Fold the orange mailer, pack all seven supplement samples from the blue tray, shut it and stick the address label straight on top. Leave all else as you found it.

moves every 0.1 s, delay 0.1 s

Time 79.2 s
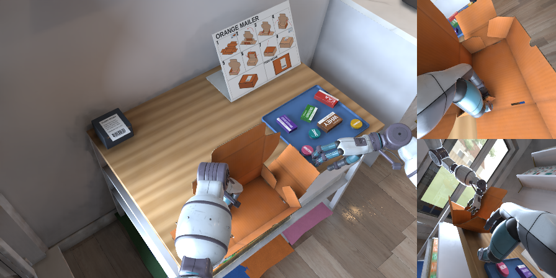C552 R601776437441581495419441494055t522520653i530596655m506596654e721762358 L512793403480595477439469427000t523459653i530440653m506441651e490728288

R495504494497503497500t500497500i500503500m500504500
R489508483493506492500t500493500i500507500m500507500
R484508473490510489500t500490500i500510500m500510500
R482505471489513490500t500489500i500511500m500510500
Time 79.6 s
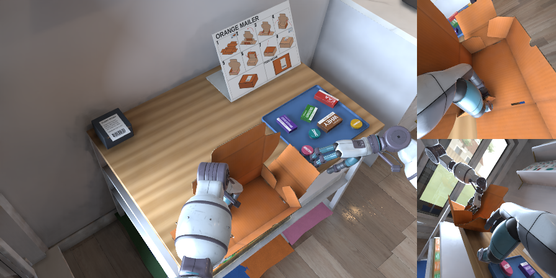C552 R600778433445584494416445500061t521517653i530599655m506599654e722761357 L512793403480595477439469427000t523459653i530440653m506441651e490728288

R480501472489516494500t500492500i500508500m500508500
R478497473489519497500i500505500
R476495473490521500500e491520467
R475496473492521502500e480528455
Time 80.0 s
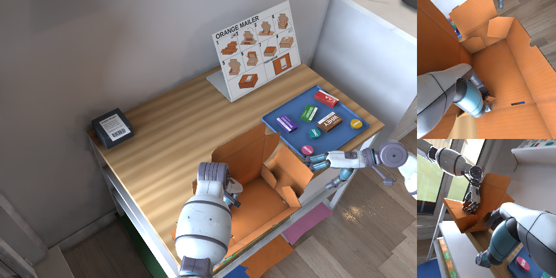C552 R592778421453588491414457527083t521507653i530609655m506610654e726762352 L512793403480595477439469427000t523459653i530440653m506441651e490728288

R473497474495521504500
R472498475497521506500
R472501475499520507500
R471502477501517506500i501501499
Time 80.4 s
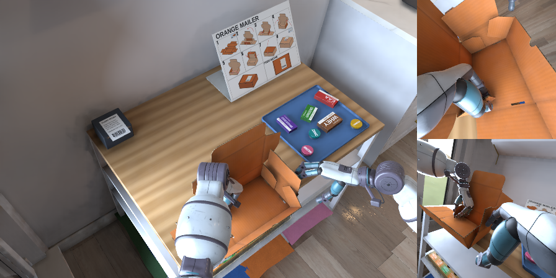C552 R580776409445584500432455558084t521506653i529610655m506610654e709778323 L512793403480595477439469427000t523459653i530441653m506441651e490728288

R471503483503513504500e460517450
R472504492503509502500e474509476
R475505502502505500500e485504503
R478504512500501498500i501500501e488502521
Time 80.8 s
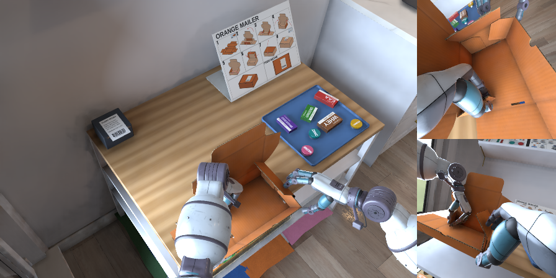C552 R571776404442580512445450567085t521506653i529611654m506610654e698782310 L512792403480595477439469427000t523459653i530440653m506441651e490728288

R481505517499499496500i501499501e487501528
R481504519498499496500e483501528
R482505515498499492500e480501526
R484506509499498485500i500498500e476501527
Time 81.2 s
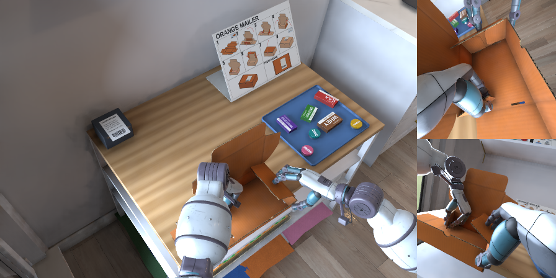C552 R562776410445583512444453568086t521505653i530611655m506610654e690783322 L512793403480595477439469427000t523459653i530440653m506441651e490728288

R486507504500497480500e473500529
R486509501500497477500t500503500
R486511500499497476500i499500500
R487511501498498476500t500505500m500499501
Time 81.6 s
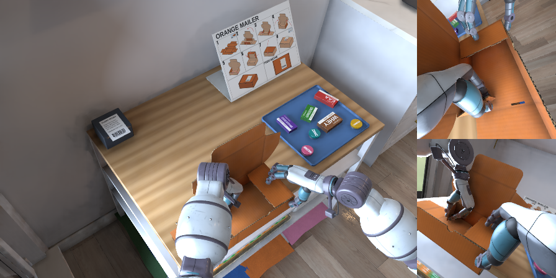C552 R559778410469595511431470565088t521503653i530610655m506611654e679782334 L512793403480595477439469427000t523459653i530440653m506441651e490728288

R491509502498499481500
Rt501507501
R498505502499500496500m499498501
Rt501508501m499497501
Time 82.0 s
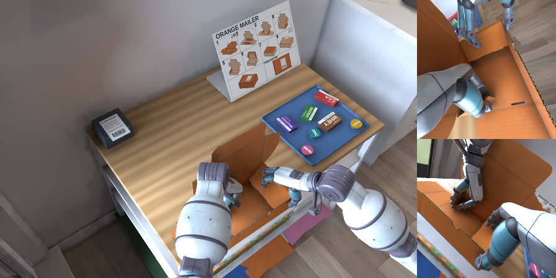C552 R557780410488599510425485565089t520502653i530610655m506612654e673781341 L512793403480595477439469427000t523459653i530441653m506441651e490728288

Rt502508501
R502505502499496499500t502504501i500504500m499501500
R508506500499488500500
R513506499499483500500t501503501m500501500
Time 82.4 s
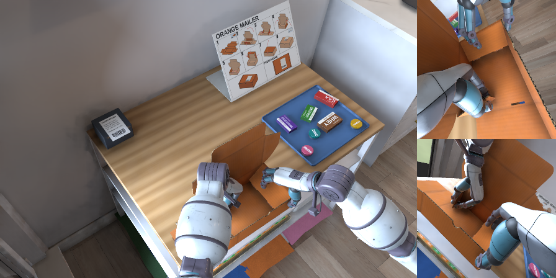C552 R557780410489599510424485563088t521504653i530611655m506613655e673781342 L512792403480595477439469427000t523459653i530440653m506441651e490728288

R516506498500481500500t499501500
R512506501500482501500t499497499
R506507507500484503500t499496499
R502507512500486505500m500496500
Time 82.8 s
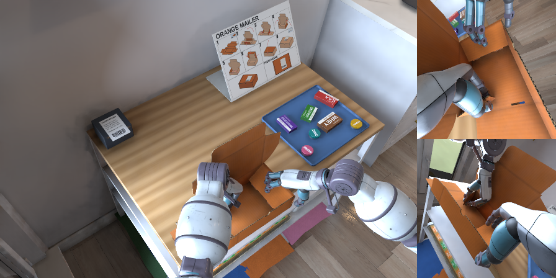C552 R563781409485599508410483539090t522505653i530614655m506617655e689776351 L512792403480595477439469427000t523459653i530440653m506441651e490728288

R501508514500487505500t499498500
R498509517500490505500m499497500
R492510521500495505500
R486511519500499504500
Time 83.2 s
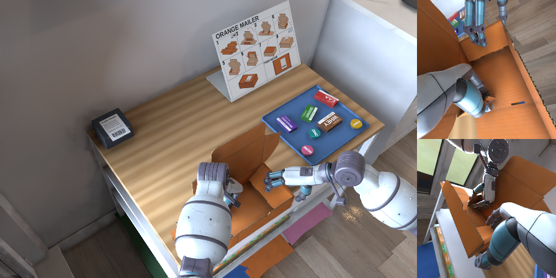C552 R562783413477597507406476524092t521502653i530614655m507615654e694773356 L512792403480595477439469427000t523459653i530440653m506441651e490728288

R482511512500502503500
R485509505
R492505503
hold
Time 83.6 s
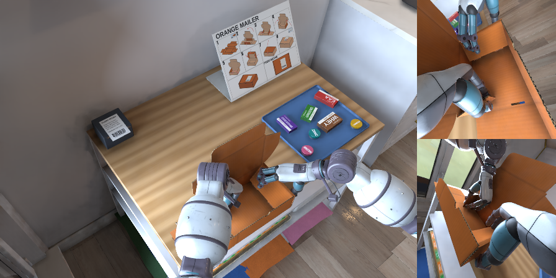C552 R556786418472596507407471524091t521502653i530614655m506613654e689774356 L512793403480595477439469427000t523459653i530440653m506441651e490728288

R499503502
Rm499499500
R498503502500502500500
R496503503500503500500m499500500
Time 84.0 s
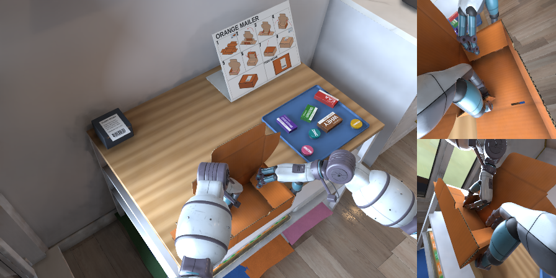C552 R556786418472596507407471524091t521502653i530614655m506613654e689774356 L512793403480595477439469427000t523459653i530440653m506441651e490728288

R495503503500503500500
Rt501500500
hold
R498502501499501499500t502502500
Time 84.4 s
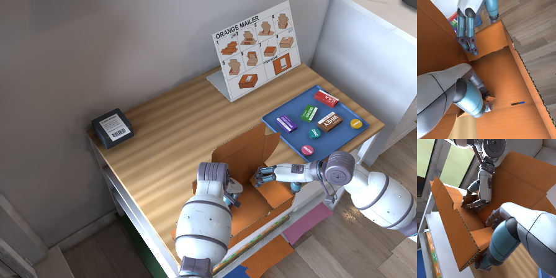C552 R555786418472596509408471527094t520500653i530614655m505614654e688775355 L512793403480595477439469427000t523459653i530440653m506441651e490728288

Rt502503500
R498503502
R501503502499496499500t501502500i500496500m501500500e502498504
R504504501499488498500i500493500
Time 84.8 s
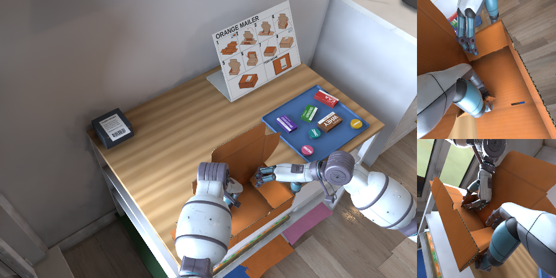C552 R555786418472596508408471527094t520500653i530614655m505614654e688775355 L512793403480595477439469427000t523459653i530440653m506441651e490728288

R507505501499482497500i500490500
R508506502499479496500i500490500m500499500
R506506503499479495500i500489500m500499500
R501504505499480494500t500503500i500499500m500499500
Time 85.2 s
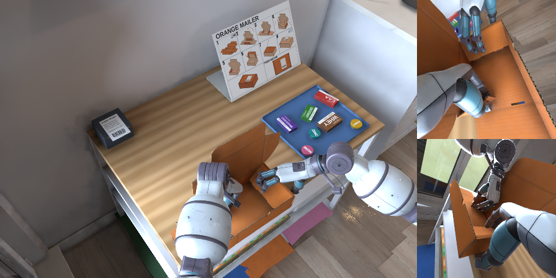C552 R558787417475597502403475502088t521502653i530603655m506616654e692769365 L512793403480595477439469427000t523459653i530440653m506441651e490728288

R498503506499481494500t500509501i500497500m500498500
R496502507499481494500
R494503507501477492500t500507501i500496500m500497500
R490503508504470488500t500505500i500495500m500497500e460476539
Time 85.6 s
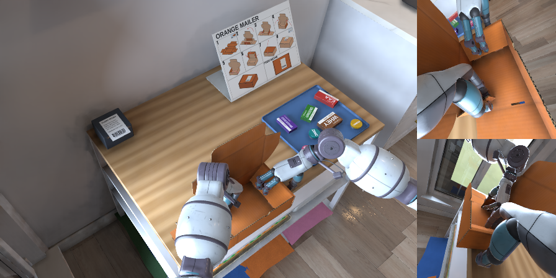C552 R558787419483598496405482475078t521509654i529602655m506614654e688762378 L512793403480595477439469427000t523459653i530440653m506441651e490728288

R489502507504472488500
Rt500503500i500495500m500497500
R498502502500496497500t500503500i500495500m500496500
Rt500504500i500495500
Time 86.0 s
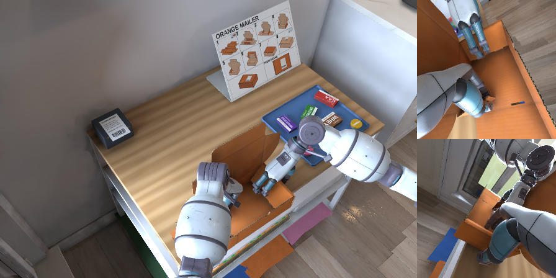C552 R556787421495600497415495447070t521514654i529598655m506610654e676754390 L512793403480595477439469427000t523459653i530441653m506441651e490728288

Ri500495500m500497500
Rt500503499i500494499m500497500
Rt500503499i500494499m500497500
Rt500503500i500493500m500497500
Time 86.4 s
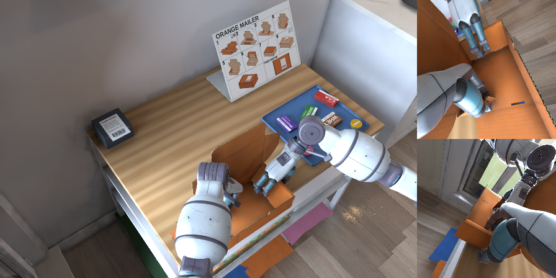C552 R556787421496600497415495447062t521518653i529595654m506606654e675754390 L512793403480595477439469427000t523459653i530440653m506441651e490728288

Rt500503500i500494500m500497500
Rt500503500i500493500m500497500
Rt500503500i500493499m500497500
Rt500503500i500493499m500497500
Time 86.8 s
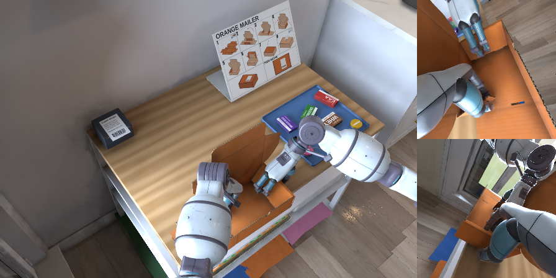C552 R556787421496600497415495447056t521521653i529592655m506603654e675754390 L512793403480595477439469427000t523459653i530440653m506441651e490728288

Rt500503500i500493499m500497500
Rt500503500m500497500
Rt500503500i500493500
Rt500503500m500498500
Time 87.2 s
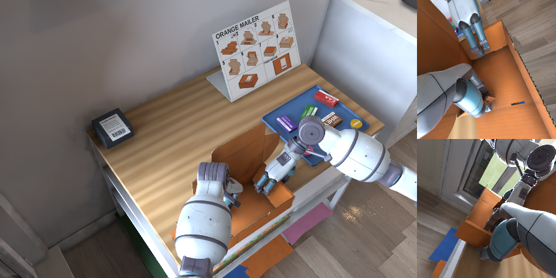C552 R556787421496600497415495447049t521525653i529589655m506599654e675754390 L512793403480595477439469427000t523459653i530440653m506441651e490728288

Rt500503500i500493499m500497500
Rt500503500i500493499m500497500
Rt500503500i500493499m500497500
Rt500503500i500493499m499497500
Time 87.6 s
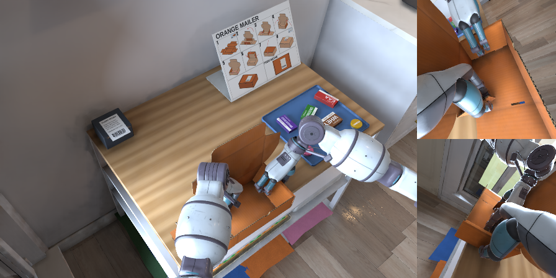C552 R556787421496600497415495447043t522528653i529586655m506596654e675754390 L512793403480595477439469427000t523459653i530440653m506441651e490728288

Rt500503500i500493499m499497500
Rt500503500i500493499m500497500
Rt500503499i500493499m500497500
Rt500503499i500493499
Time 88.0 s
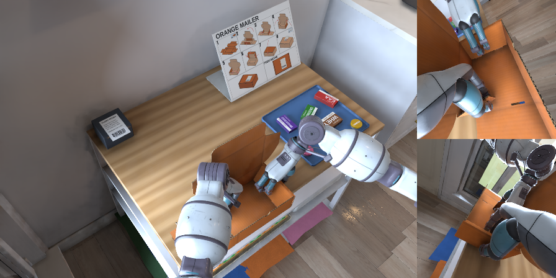C552 R556787421496600497415495447036t522531653i529582655m506592654e675754390 L512793403480595477439469427000t523459653i530440653m506441651e490728288

Rt500505499i500493499m500497500
Rt500506499i500493498
Rt500507499i500493498m500497499
Rt500507499i500492498
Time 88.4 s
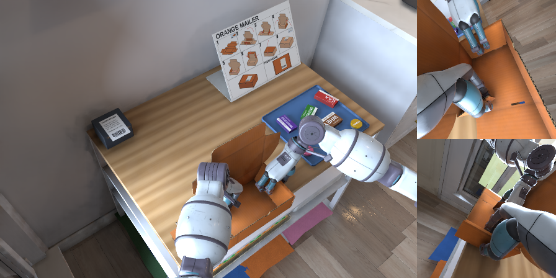C552 R556787421496600497415495447031t522533653i530579654m506589654e675754390 L512793403480595477439469427000t523459653i530441653m506441651e490728288

hold
Rt500504499i500496499
Rt500502500i500498500m500500501
Rt500501500i500499500m500501501
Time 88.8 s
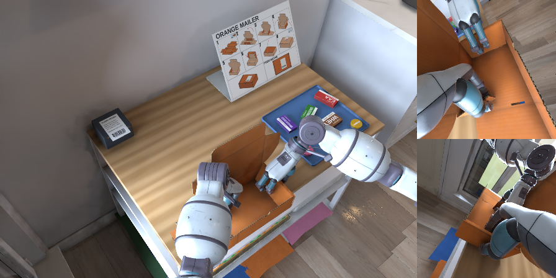C552 R557787421496600497415495447029t522533653i530577654m506588654e676754390 L512793403480595477439469427000t523459653i530440653m506441651e490728288

R499504502t500509498i500495499m500499500
R500510503500500499500t501515496i500491497m500496499
R501512503501500498500t501517496i500489497m500495499
R501510503m500496499
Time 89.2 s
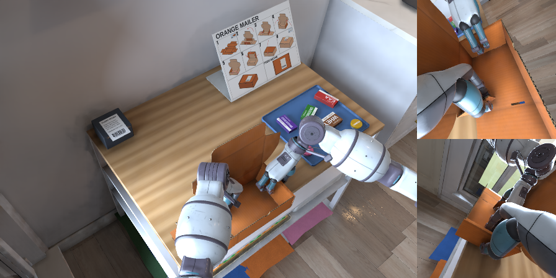C552 R557788421496600498415496447024t522536652i530576654m506585653e676754390 L512792403480595477439469427000t523459653i530440653m506441651e490728288

Rt501514497i499489497
Rt501514496i499487496m500498499
R501510503499500500500t501515496
R502509504498500502500
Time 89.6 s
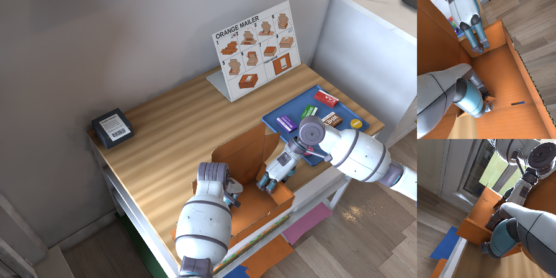C552 R557788421496600498415496447022t522537652i529577654m506582652e676754390 L512793403480595477439469427000t523459653i530440653m506441651e490728288

R502508504498500503500t502516495i500485495m500499500
R502508504498500503500
R502507504497500504500t502517495i500482494m500499500
R503507504497499504500
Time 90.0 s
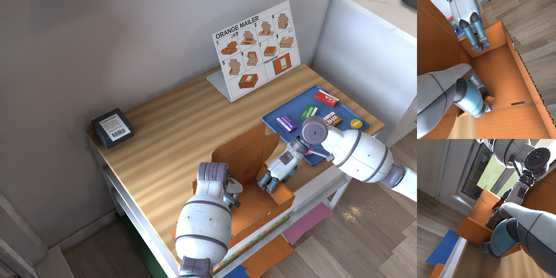C552 R558788422491599495415490448020t522539651i530578655m506581652e677755389 L512793403480595477439469427000t523459653i530440653m506441651e490728288

R502506504497499504500
R502505504497500504500t502517495i499479493m500498499
R502505504498500503500
R502505504499500502500t502518494i499477492m500497499
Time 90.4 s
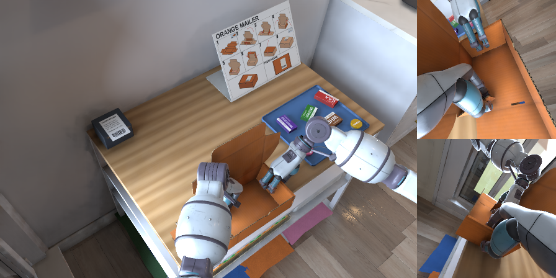C552 R558788422484598490416481448018t522541651i530579655m506581652e679756387 L512792403480595477439469427000t523459653i530440653m506441651e490728288

R502504504499499501500
R503504504t502518494i499475491m500496499
R503504504499500500500
Rt502519493i499473490m501495498
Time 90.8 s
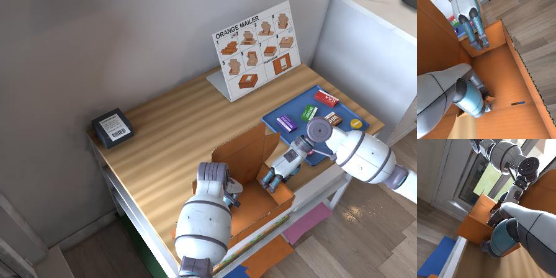C552 R558788422483598489417479448018t522542651i530579655m506582653e680757386 L512792403480595477439469427000t523459653i530440653m506441651e490728288

hold
Rt502520493i499472489m500494498
hold
R502503503t503521492i499471488
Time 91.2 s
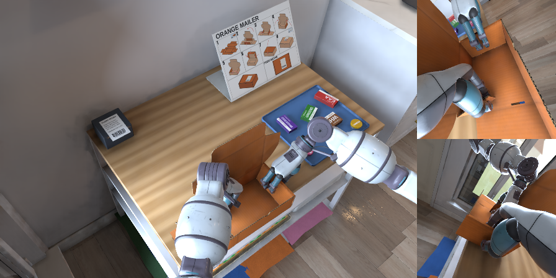C552 R559788422482598489417479449017t522543651i531579655m506581653e680757386 L512792403480595477439469427000t523459653i530440653m506441651e490728288

R501503503
R500502503
R500501502
R500500501
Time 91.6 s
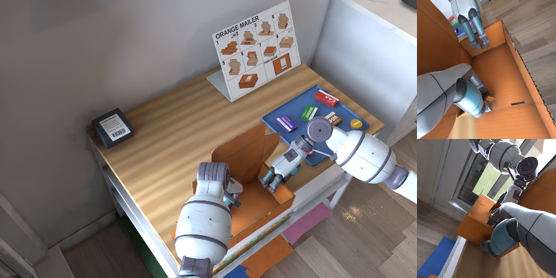C552 R558788423483598489417479449014t524543651i533575654m506579652e679757386 L512793403480595477439469427000t523459653i530441653m506441651e490728288

R500500501500499500500t501525491i496473489m501494498
Ri496477491m500496500
Rt502525491i496480492m500497500
Rt502526490i496478491m500497500
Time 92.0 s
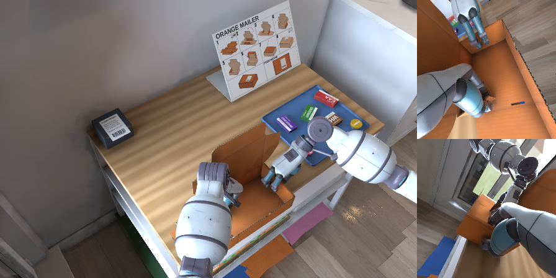C552 R559788423483598489417479449005t522545651i530568653m506573651e680757386 L512793403480595477439469427000t523459653i530440653m506441651e490728288

Rt503527489i499477490m500497499
Rt504528489i499476490m500496499
hold
R498502502501500499500
R498506501502500496500
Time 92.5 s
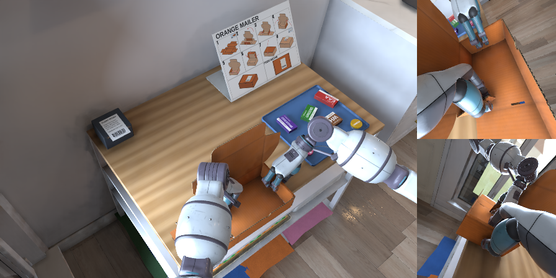C552 R559788423483598489417479449005t522545652i530568654m506571651e680756387 L512793403480595477439469427000t523459653i530440653m506441651e490728288

R497509501503500494500t504529488i499475489
R497512501504499494500
R498514501504499494500
R498517501504500493500
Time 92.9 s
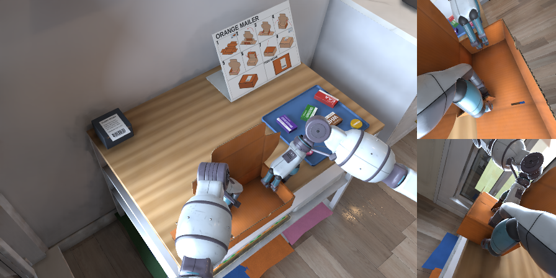C552 R559788422488599493416487448004t522545652i529568654m506571651e679755388 L512792403480595477439469427000t523459653i530440653m506441651e490728288

R498520501504500493500t504530487i500476489
R498523501504500493500
R498524501503500493500
hold
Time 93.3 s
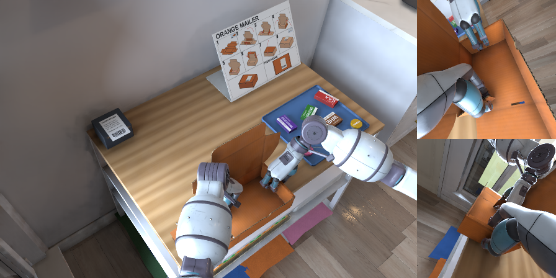C552 R559789423496600499415496448003t523546651i531568655m506571651e677753390 L512792403480595477439469427000t523459653i529440653m506441651e490728288

hold
hold
R500511501 L497510499
R500505501 L497504499
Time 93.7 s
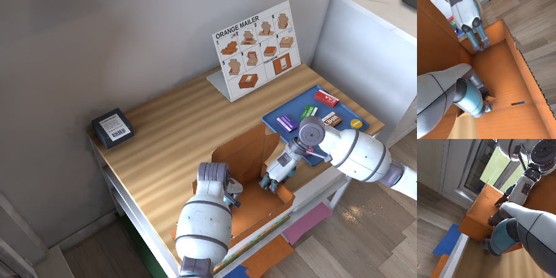C552 R559790423499600500415500448004t522546651i532568655m506571651e676753390 L512792403480595477439469427000t523459653i529440653m506441651e490728288

R499503503500496499500 L498503496497497502500
R498504504500493499500 L500503494497495502500
R498504504 L501503495498496502500
L501503498498498502500
